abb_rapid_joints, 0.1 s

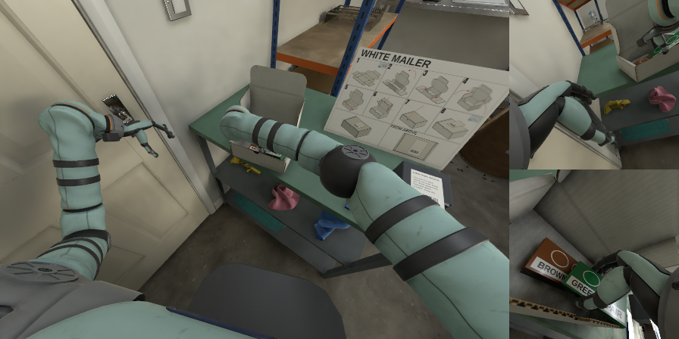R joints 93 -5 -76 42 86 -125 139, 561 64 48, -5 -25 -97, 83 -55 10, 51, tips 13 6 105, 18 69 105, 3 70 105. L joints 18 39 32 113 105 -119 45, 447 394 122, 3 -35 -94, -99 13 -8, 68, tips 12 1 104, 18 -80 106, 3 -80 105. Torso joints 236. Base. Camera 140 20 501, 57 15 -81, 21 -98 -3
T_ROB_R: MoveAbsJ [92.7,-4.9,-76.3,42.4,86.2,-125.4,138.6], vmax, fine, tool0;
T_ROB_R: g_MoveTo 50.6;
T_ROB_R: Set_thumb [12.8,6.1,104.9];
T_ROB_R: Set_index [17.8,69.0,105.4];
T_ROB_R: Set_middle [3.0,69.6,105.3];
T_ROB_L: MoveAbsJ [18.1,39.3,31.9,112.5,105.4,-119.1,45.2], vmax, fine, tool0;
T_ROB_L: g_MoveTo 68.1;
T_ROB_L: Set_thumb [12.4,0.9,104.3];
T_ROB_L: Set_index [18.2,-80.1,105.8];
T_ROB_L: Set_middle [3.4,-79.5,105.4];
Set_torso [235.8];
Set_base [0.0,0.0,0.0];

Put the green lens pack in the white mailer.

T_ROB_R: MoveAbsJ [94.4,-4.0,-78.1,43.4,88.9,-125.1,138.6], vmax, fine, tool0;
T_ROB_R: g_MoveTo 35.6;
T_ROB_R: Set_thumb [13.6,22.7,103.8];
T_ROB_R: Set_index [17.7,58.6,104.5];
T_ROB_R: Set_middle [3.2,63.2,104.4];
T_ROB_L: MoveAbsJ [18.2,39.6,31.9,112.6,105.6,-119.2,45.4], vmax, fine, tool0;
T_ROB_L: g_MoveTo 68.3;
T_ROB_L: Set_thumb [12.5,1.5,104.7];
T_ROB_L: Set_index [18.2,-80.6,105.1];
T_ROB_L: Set_middle [3.5,-80.4,105.4];
Set_torso [234.6];
